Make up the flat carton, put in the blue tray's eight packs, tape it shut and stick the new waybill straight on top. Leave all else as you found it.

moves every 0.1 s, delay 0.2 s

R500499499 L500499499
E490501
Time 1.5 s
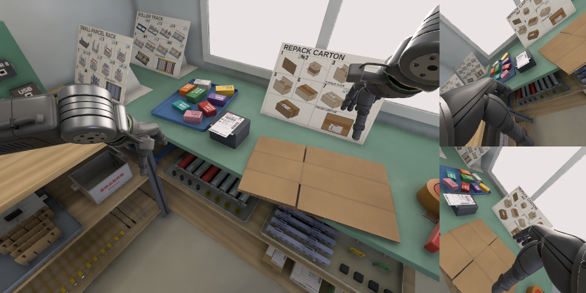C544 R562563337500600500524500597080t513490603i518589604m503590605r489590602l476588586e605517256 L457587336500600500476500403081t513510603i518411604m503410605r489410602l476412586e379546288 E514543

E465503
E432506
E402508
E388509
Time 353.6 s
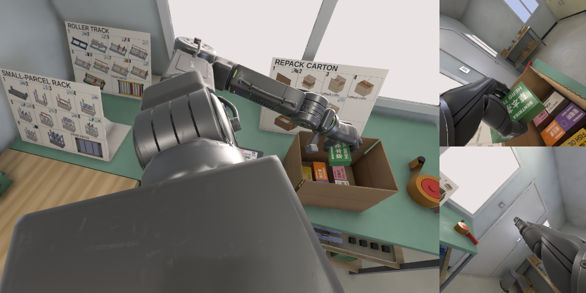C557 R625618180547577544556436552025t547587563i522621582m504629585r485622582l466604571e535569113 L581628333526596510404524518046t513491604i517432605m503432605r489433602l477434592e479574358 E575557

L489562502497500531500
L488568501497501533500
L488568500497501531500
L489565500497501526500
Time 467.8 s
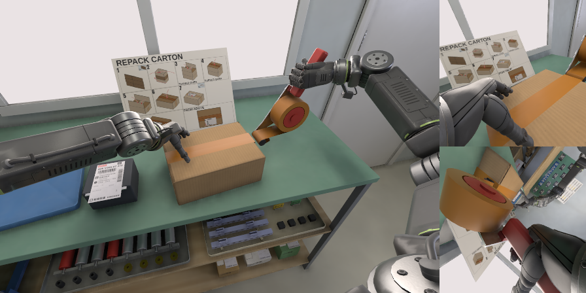C542 R548565402447515583418514445027t487486596i516527578m505526569r493523566l484524564e595567307 L472598362549586514514509401081t512510603i518412605m503410606r489410602l476412586e404548276 E474541

R483506491e497513499 L500509498
R481501492e496512500
R480497492
R479495491 Lr497501501
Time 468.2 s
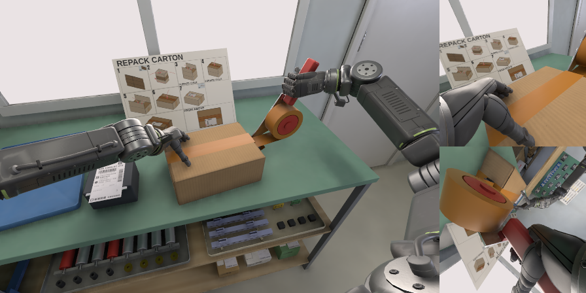C541 R543569401447516584418515445027t487486596i516527578m505526569r493523566l484524564e595571306 L472601363549586514514509401081t515510603i518412605m503410606r492409601l476412586e404551277 E474541

R479495491i500499498 Lt497501500
R479495491i500499497
R484496493 Lt496501500r496501501
Rt500501500
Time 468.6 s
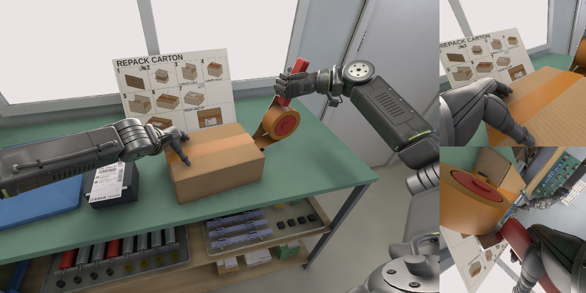C541 R537569398447516584418516445026t486486595i516526576m505525569r493523566l484524565e595573306 L472601363548586515514509401081t515510604i518412605m504410606r492409601l476412586e404551278 E474541

Lt496501499r495502502
Lt495501499
Lr494502501
L501509499
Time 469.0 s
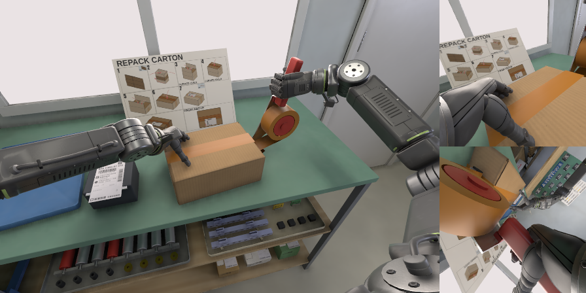C541 R534568397447516583418516445026t486487595i516525574m505525568r493523566l484525565e595573306 L472601363548586515514509401081t514511603i518412605m504410606r491409602l476412586e405551278 E474541

hold
Lt495500499r494502501
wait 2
R492496498499500499500 Lt493500499r494503501
R486493496499501497500 Lt495500500
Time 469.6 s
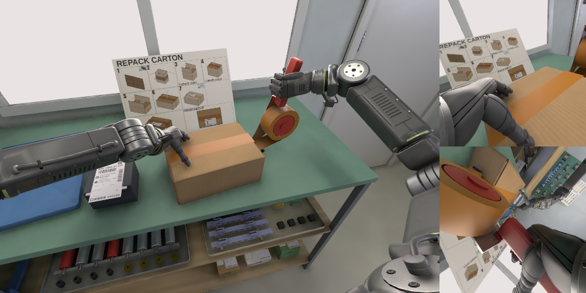C541 R534568397447516583418516445026t487487595i516525574m505525568r493523566l484525565e595573306 L472601363548586515514510401081t514511603i518412605m504410606r490409602l476412586e404551278 E474541

R479490494499501496500 Lt495499500
R477489493499501495500
R476489493500501495500 Lt494498499r494503501
R478490493500501495500
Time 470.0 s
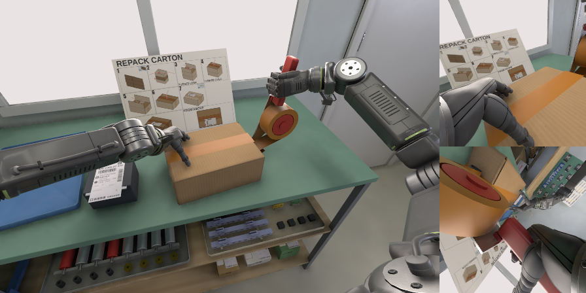C541 R530566396448518584419520445026t486487595i516525574m505525568r493523566l484525565e594572307 L472601363548586516514510401081t513511603i518412605m504410606r490409602l476412586e404551278 E474541

R484492495
R490495497 Lt495497500r494504501
Lt499497500
Lt499496501
